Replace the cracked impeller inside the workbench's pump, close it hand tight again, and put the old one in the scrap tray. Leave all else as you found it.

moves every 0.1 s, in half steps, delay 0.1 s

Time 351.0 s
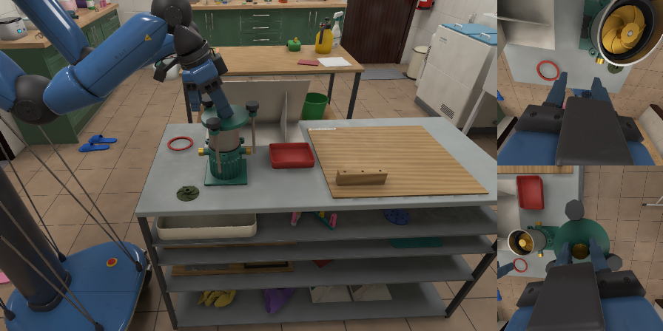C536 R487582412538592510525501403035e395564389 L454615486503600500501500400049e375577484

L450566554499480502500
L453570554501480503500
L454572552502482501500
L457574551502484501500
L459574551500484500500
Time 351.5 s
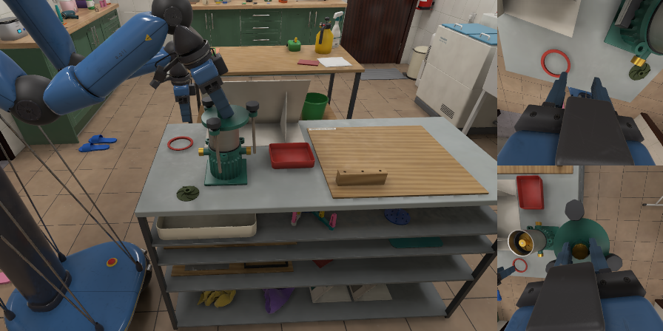C536 R487582412538592510525501403035e395564389 L440634502501600500519500402049e361582487

L459574551500484500500
L460572549500484500500
L462568545502484501500
L469552538502488501500
L478536527500492500500
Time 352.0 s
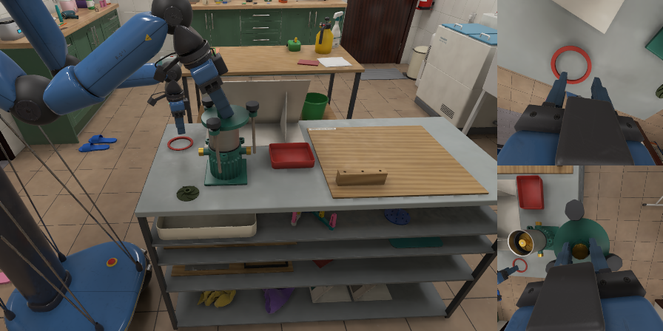C536 R487582412538592510525501403035e395564389 L430654515500600500534500406049e355583488

L489516512
L496504502
hold
hold
hold
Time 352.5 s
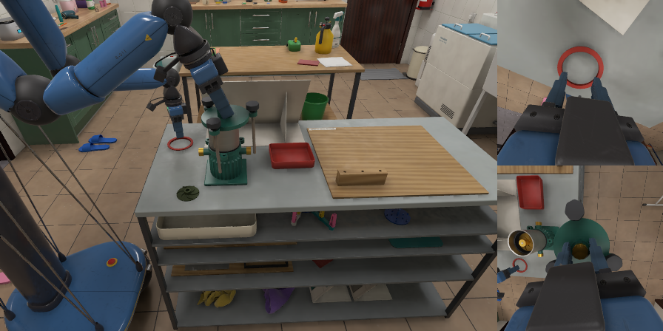C536 R487582412538592510525501403035e395564389 L427660519500600500537500407049e354583489

L498520499
L498544499
L498546499
L500536500500500500500
L498528499
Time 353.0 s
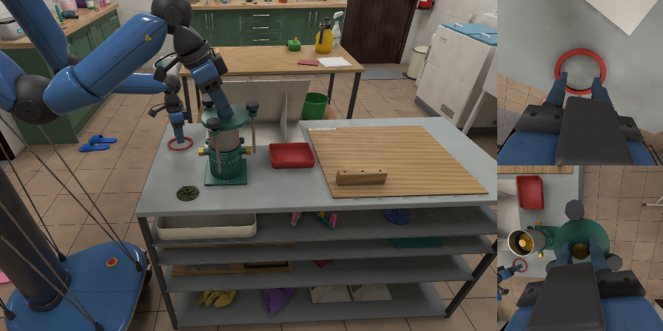C536 R487582412538592510525501403035e395564389 L427667519500600500537500407049e357582490

L497522501
hold
hold
L498498499
L498500499
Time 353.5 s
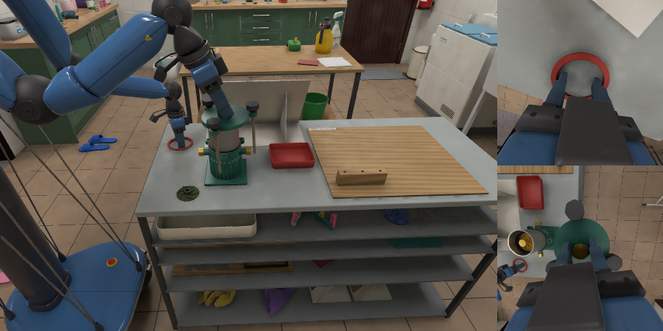C536 R487582412538592510525501403035e395564389 L427672519500600500537500407049e359582491

L500500500500500500516
hold
hold
hold
hold
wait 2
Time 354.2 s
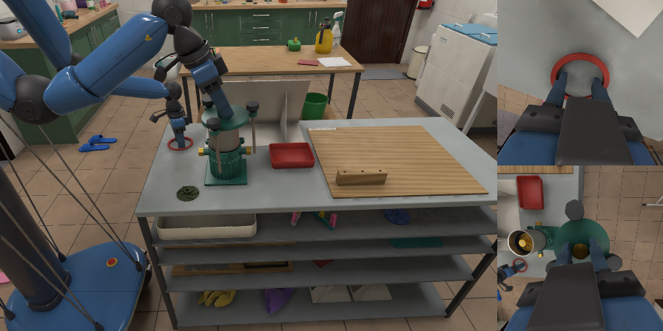C536 R487582412538592510525501403035e395564389 L427672519500600500537500407049e359582491

hold
hold
hold
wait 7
L498472499
L498446499
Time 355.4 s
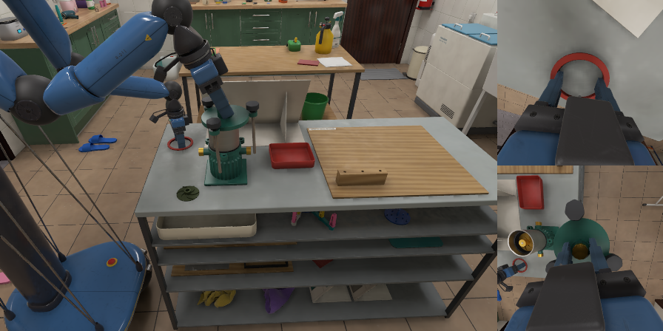C536 R487582412538592510525501403035e395564389 L427671519500600500537500407063e359582491

L500436496
L503432490500502500500
L513424477500506500500
L520418465499508502500
L525416461499508502500
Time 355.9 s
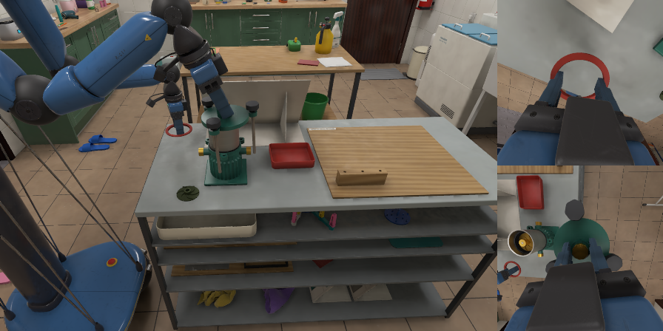C536 R487582412538592510525500403035e395564389 L429652515500600500534500406063e354583488

L526414459500510500500
L529414457500510500500
L534418457499510502500
L541422457499512502500
L547426453500514500500
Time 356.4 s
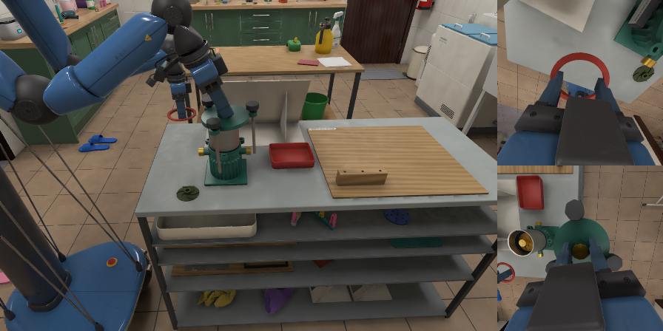C536 R487582412538592510525501403035e395564389 L438629504500600500525501403063e359582487

L556434454499514497500
L565444454499514497500
L572456451499514497500
L577464447499514497500
L574472443498516499500
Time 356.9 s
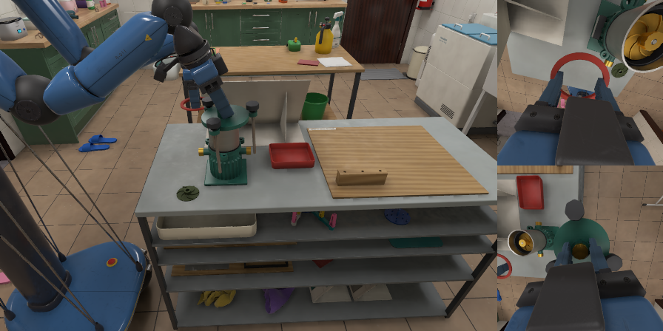C536 R487582412538592510525500403035e395564389 L456614490502600501512500401063e375577485

L570476439500518500500
L567482435500520500500
L563486435499520502500
L550488446499516502500
L535492460500512500500
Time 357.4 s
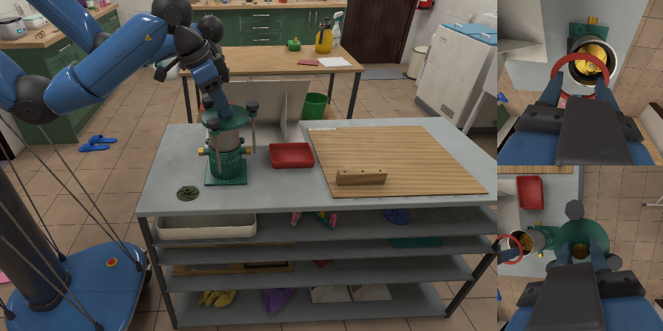C536 R487582412538592510525501403035e395564389 L475609473500600500495500400063e394565479

L516496479
hold
hold
hold
hold
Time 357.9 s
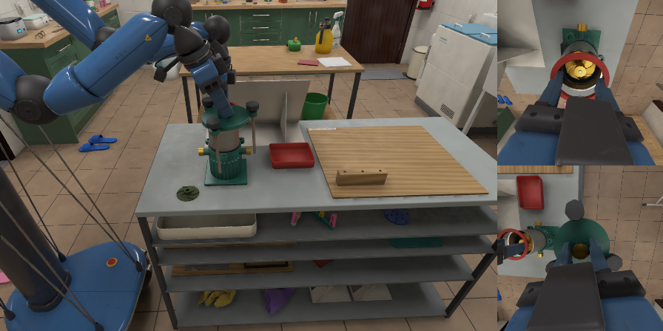C536 R487582412538592510525501403035e395564389 L478608469500600500491500400063e399561477

hold
hold
L498498499
hold
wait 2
L499512502500502500500
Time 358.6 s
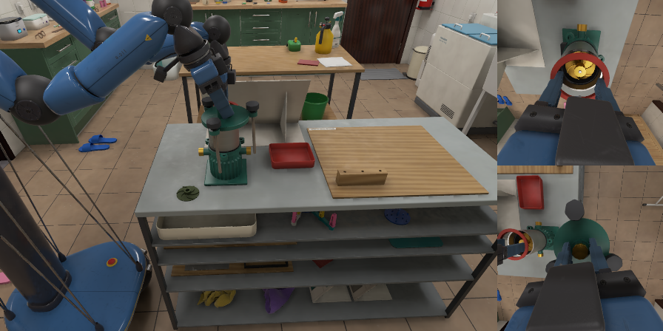C536 R487582412538592510525501403035e395564389 L478608469500600500491500400063e399561477

L499526502
L497528501
L498524499
L498520499
L497516501
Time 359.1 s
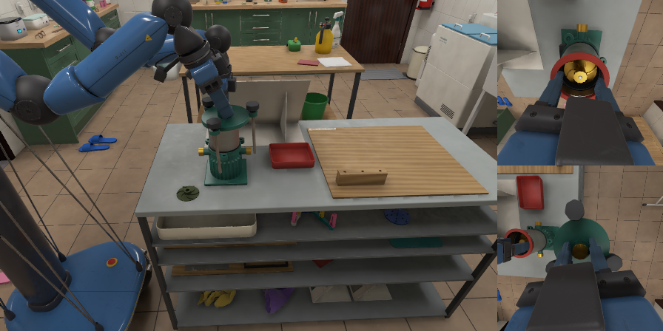C536 R487582412538592510525501403035e395564389 L479615469500600500490500401063e399561477

L497508501
hold
L498500499
hold
L498500499500500500490
L498500499500500500490
L498500499500500500490
hold
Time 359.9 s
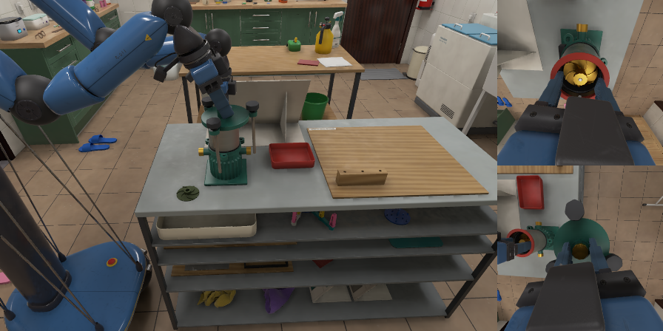C536 R487582412538592510525501403035e395564389 L479617469500600500490500401063e399561477

L497498501500500500492
L497498501
hold
hold
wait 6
L499480502
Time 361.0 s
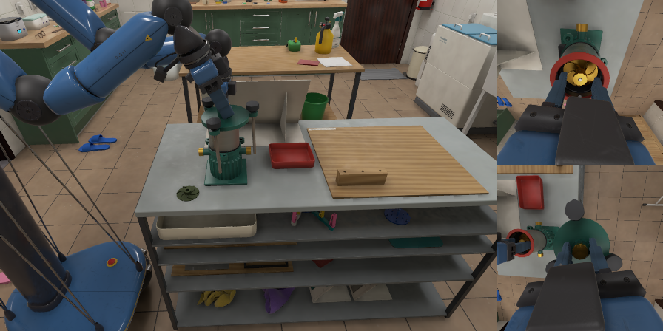C536 R487582412538592510525501403035e395564389 L478617469500600500490500401049e399561477

R497494505 L498464503500500500494
R495490529500496500500 L499464509500498500500
R491486560500492500500 L498472520500496500500
R489484584497488501500 L498472540500492500500
R485484598497484501500 L498470559500488500500
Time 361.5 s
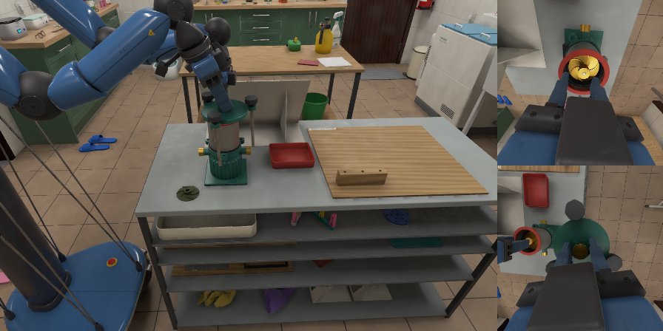C536 R486581420537592511529500404035e396563391 L478609472500600500492500400043e399561478

R485484602499484502500 L501464579498484499500
R485484602499484502500 L501458591500482500500
R484486599499482502500 L500456592500482500500
R484490599502482501500 L500456588500482500500
R484492599502482501500 L499466571500484500500
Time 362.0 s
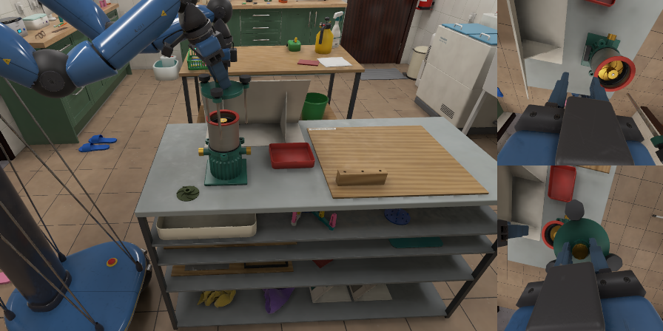C536 R483579448533593515544499410035e398556404 L479599496500600499508499400043e401559487

R483494594499482502500 L499474550500488500500
R486494577499486502500 L497486526
R489496556500490500500
R493496528500494500500 L498498499
hold
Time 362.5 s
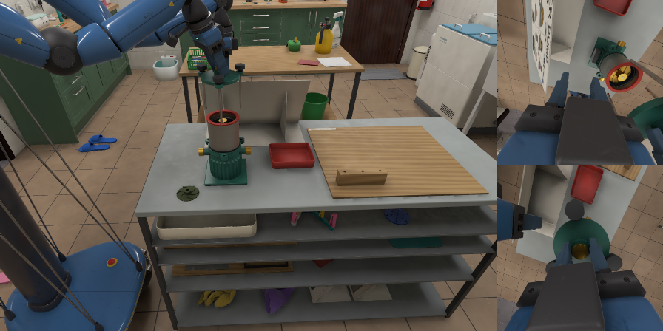C536 R480579469529594519555500416035e399548415 L479595505500600499515499401043e402557493

hold
hold
hold
hold
hold
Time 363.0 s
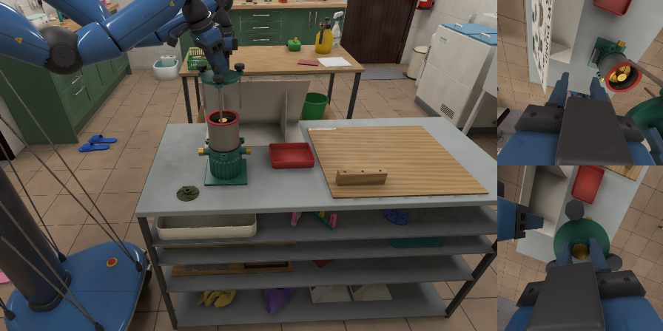C536 R479579470529594519555500417035e399548416 L479595505500600499515499401043e402557493

hold
hold
R498520499
R498544499502498501500
R497558498
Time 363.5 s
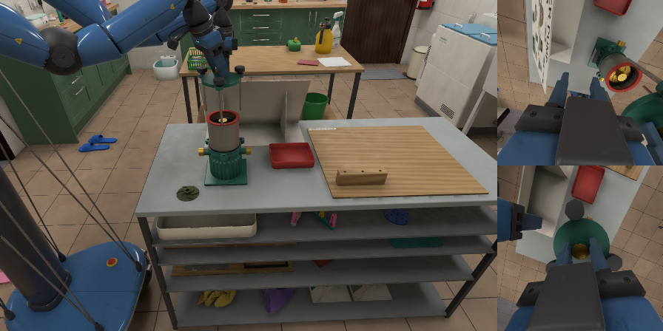C536 R479582470528594519556500417035e399548416 L479595505500600499515499401043e402557493

R498556499501500498500
R496558500
R496556500
R497554498
R498548499
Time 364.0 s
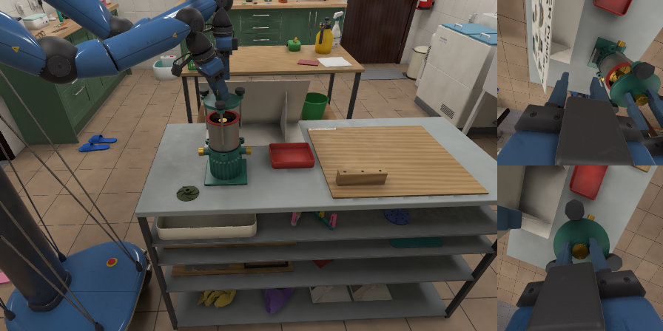C536 R479600470529594520556500417035e396552414 L479595505500600499515499401043e402557493

R498532499
R498518499
R497512501
R496512500
R498512499
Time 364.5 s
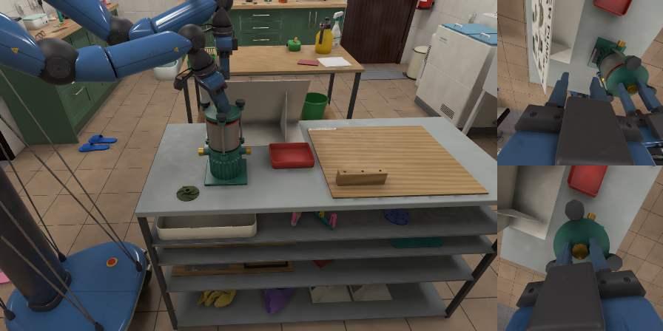C536 R479609470529594520556500417035e396553413 L479595505500600499515499401043e402557493

R498510499
R498506499
hold
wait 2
R498502499500500500515
R498502499500500500513
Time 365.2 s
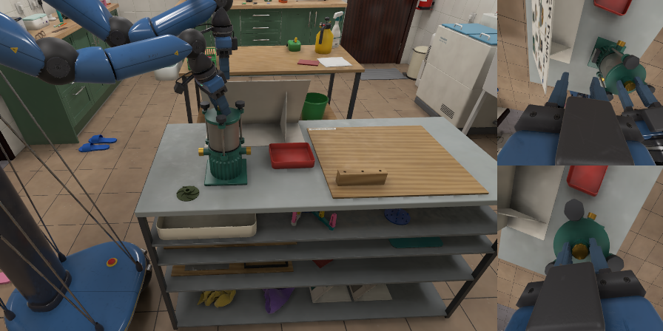C536 R479611470529594520556500417035e396552413 L479595505500600499515499401043e402557493

hold
hold
hold
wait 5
R502500501
hold
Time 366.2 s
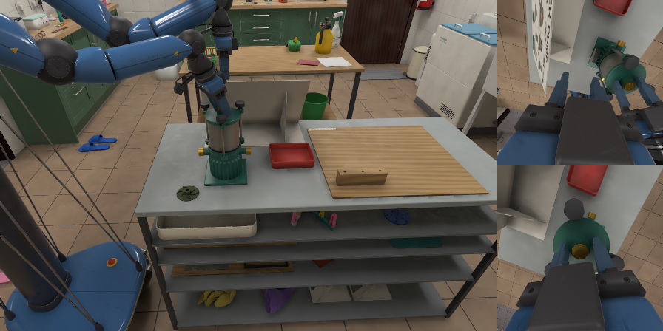C536 R479611470529594520556500417048e396553413 L479594505500600499515499401043e402557493

hold
hold
R498472499
R498448499
R498450499
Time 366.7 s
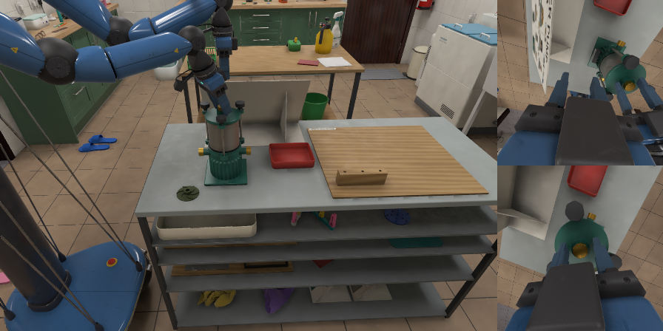C536 R479607470529594520556500417048e396553413 L479595505500600499515499401043e402557493

R497462494
R494468483501502498500
R489470466502506497500
R483462444503508495500
R477450427502510492500 L500500496502496501500
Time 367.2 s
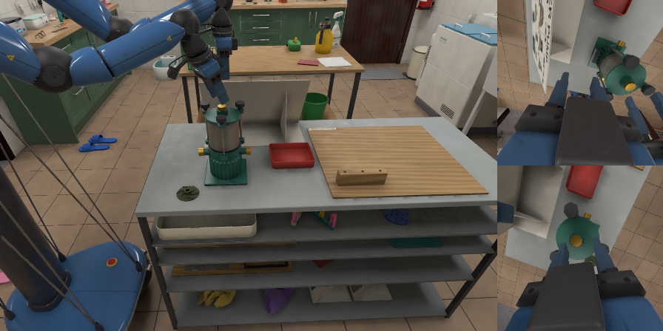C536 R478597464531593520554500416048e394556411 L479595505500600499515499401043e402557493

R473444418503512490500 L509506475502474501500
R474440413506514490500 L521512455501448498500
R473440411505514491500 L531516437501426498500
R475442412503514490500 L537522427500412500500
R475442414503512490500 L539524423500408500500
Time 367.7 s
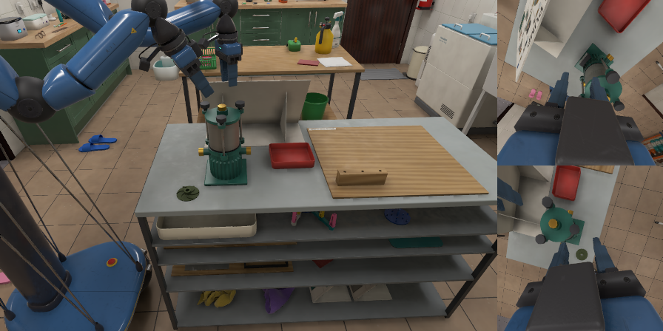C536 R470580441542588520543500410048e385568399 L484598494500600500556500417043e405555489

R474442413505512491500 L536520429500412500500
R474442413505514491500 L528516442499430497500
R475446419502512492500 L521510459499450497500
R479456437501510494500 L509504480500472500500
R485468457501508494500 L503500495
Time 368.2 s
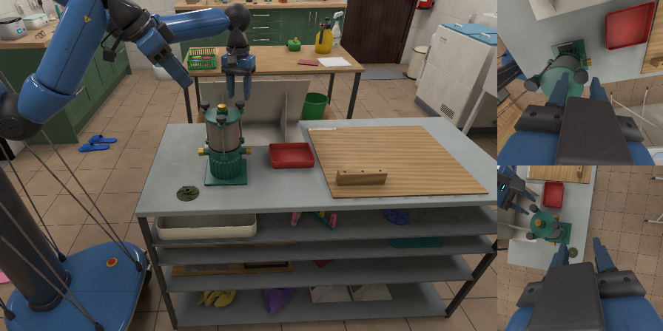C536 R463565418552583518533500406048e380573390 L492603478500600500595500469043e412547481

R494484478
hold
hold
hold
hold
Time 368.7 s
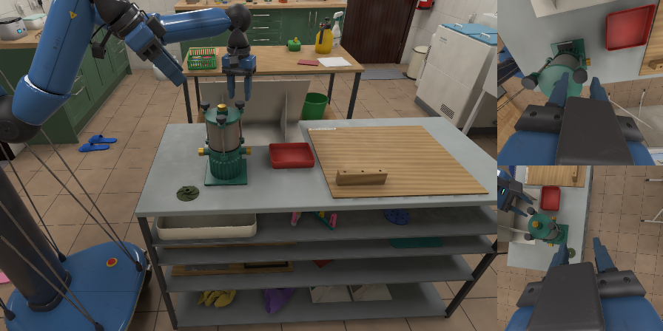C536 R462562414554582517530500405048e380574388 L492603478500600500595500470043e412546480

hold
L498514499
L500528500498500499500
L500530500
L500522500
L500512500
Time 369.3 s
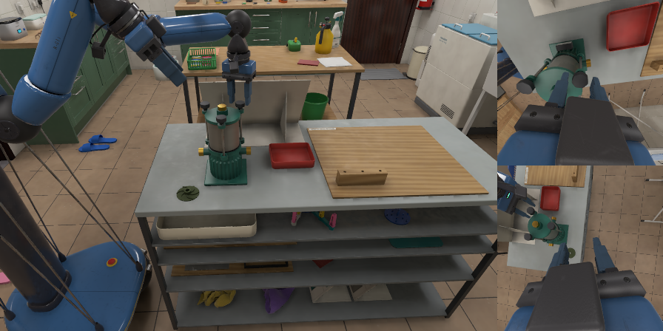C536 R462562414554582517530500405048e380574388 L492608478500600500595500470043e412546480

hold
hold
L498498499500500500460
L498500499500500500460
L500500500500500500460
hold
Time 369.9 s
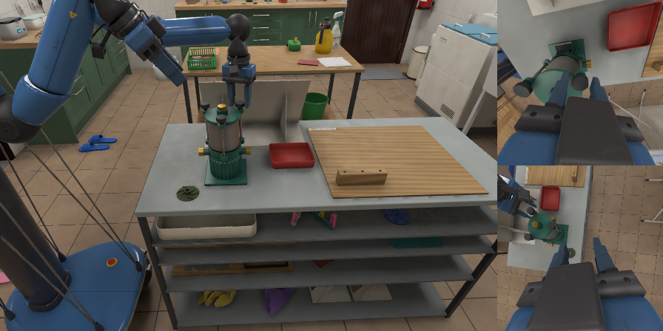C536 R462562414554582517530500405048e380574388 L492609478500600500595500470043e412546480

L500498500500500500461
hold
hold
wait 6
L500500500500516500500
L500500500500536500500
